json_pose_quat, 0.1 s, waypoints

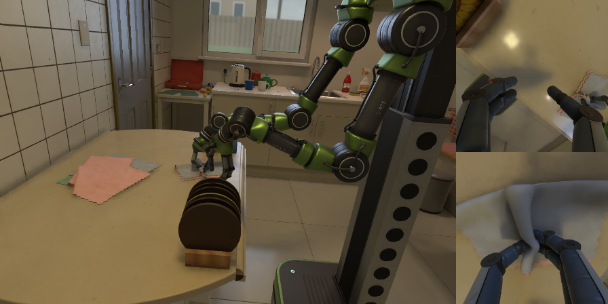R 645 -146 797, -1 -1 -100, -94 -33 1, 0, tips 0 -8 145, 12 8 146, -12 9 147. L 555 110 907, 10 -10 -99, 68 -72 14, 48, tips 0 34 146, 12 -32 147, -12 -32 147. Base. Camera 493 1019 1342, 3 -93 -36, -100 -6 6
{"right": {"position": [0.645, -0.146, 0.797], "rotation": [0.004, 0.816, -0.578, 0.000], "gripper": 0.000, "thumb": [0.000, -0.008, 0.145], "index": [0.012, 0.008, 0.146], "middle": [-0.012, 0.009, 0.147]}, "left": {"position": [0.555, 0.110, 0.907], "rotation": [0.065, 0.927, 0.369, 0.027], "gripper": 0.048, "thumb": [0.000, 0.034, 0.146], "index": [0.012, -0.032, 0.147], "middle": [-0.012, -0.032, 0.147]}, "base": [0.000, 0.000, 0.000]}

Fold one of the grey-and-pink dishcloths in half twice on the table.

{"right": {"position": [0.647, -0.150, 0.825], "rotation": [-0.001, 0.817, -0.577, -0.001], "thumb": [0.000, 0.018, 0.130], "index": [0.012, -0.013, 0.136], "middle": [-0.012, -0.012, 0.136]}, "left": {"rotation": [0.064, 0.929, 0.364, 0.026], "gripper": 0.049}}
